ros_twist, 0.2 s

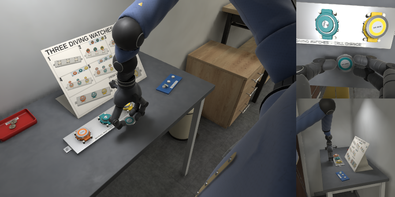R 542 -81 919, 0 1 -100, -1 -100 -1, 36, tips 0 -32 159, 15 27 161, -15 28 161. Base. Camera 109 281 1511, 51 -56 -65, -74 -68 0

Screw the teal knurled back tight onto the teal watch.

twist: {linear: {x: 0.073, y: 0.042, z: 0.071}, angular: {x: 0.00, y: 0.00, z: 0.00}}
gripper: {position: 0.022}
thumb: {thumb_x: 0.000, thumb_y: 0.000, thumb_z: 0.000}
index: {index_x: 0.000, index_y: 0.000, index_z: 0.000}
middle: {middle_x: 0.000, middle_y: -0.005, middle_z: 0.001}
cmd_vel: {linear: {x: 0.000, y: 0.000}, angular: {z: 0.00}}
